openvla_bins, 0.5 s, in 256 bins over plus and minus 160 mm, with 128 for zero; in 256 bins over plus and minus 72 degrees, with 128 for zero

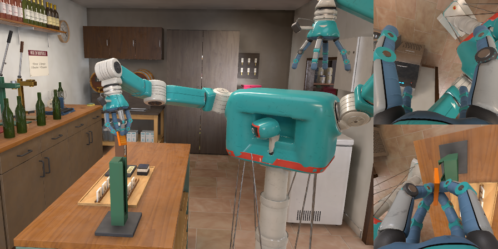R -222 27 1017, 19 98 1, -51 8 86, 7, tips 0 -10 123, 12 0 122, 0 11 123, -11 0 122. L 393 -172 892, -2 98 20, -82 -13 56, 126, tips 0 73 123, 73 0 123, 0 -73 123, -73 0 123. Base. Camera 574, 2 -98 -20

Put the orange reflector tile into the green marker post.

132 139 126 144 111 145 0 128 128 128 128 128 128 128 128 128 128 128 128 128 128 128 128 128 128 255 128 128 128 128 128 128 128 128 128 128 128 128 128 128 128
